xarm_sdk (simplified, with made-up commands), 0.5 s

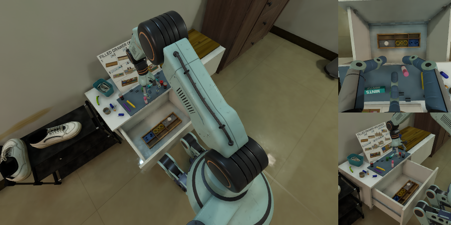R 500 -86 380, -33 1 -94, 51 84 -17, 42, tips 0 -29 146, 25 14 146, -25 14 146. Base. Camera 71 167 1051, 34 -32 -89, -68 -73 0
arm.set_servo_cartesian([500.2, -86.0, 379.7, -169.5, -16.5, 146.1])
arm.set_gripper_position(249)
arm.move_thumb(0.0, -29.0, 146.3)
arm.move_index(24.8, 14.3, 146.3)
arm.move_middle(-25.0, 14.2, 146.2)
base.move(0.0, 0.0, 0.0)

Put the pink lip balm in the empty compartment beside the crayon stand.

arm.set_servo_cartesian([544.4, -51.7, 351.9, -168.7, -19.1, 147.6])
arm.set_gripper_position(250)
arm.move_thumb(0.0, -28.2, 146.2)
arm.move_index(24.5, 13.6, 146.2)
arm.move_middle(-24.7, 13.6, 146.1)
base.move(-0.1, 0.1, 0.0)
